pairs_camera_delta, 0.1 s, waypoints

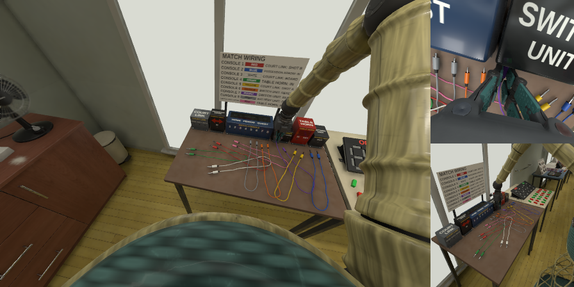R 383 -32 896, 0 68 74, 98 16 -15, 9. Base. Camera 697, 0 -67 -74

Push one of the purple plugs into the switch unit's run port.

position x=+1 y=-6 z=+4 rotation rx=-0.2 ry=-0.6 rz=-0.6 grip=-9 | base forward=+0 left=+0 turn_left=+0.1
